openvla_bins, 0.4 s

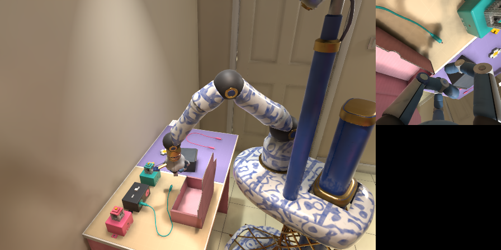R -52 230 1152, 4 66 75, 3 -76 65, 31, tips 0 28 102, 18 11 132, -18 11 132. Base. Camera 892, -4 -86 -51

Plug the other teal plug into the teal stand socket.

110 159 144 128 127 127 55 128 128 128 128 128 128 128 128 128 128 128 128
